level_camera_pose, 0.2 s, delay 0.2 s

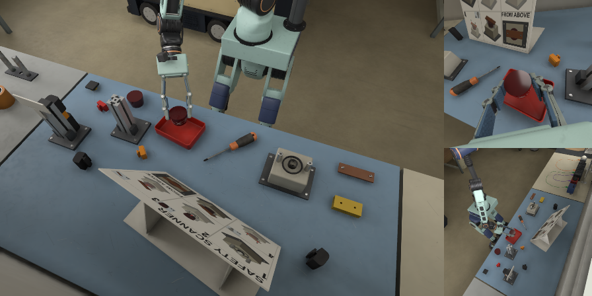R -148 681 571, 8 64 -76, -99 0 -10, 58. Base. Camera 1573, 0 84 53, 100 0 0
R463670393508564424401500490058 B500500500

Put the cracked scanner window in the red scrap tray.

R462674392508564424401500489048
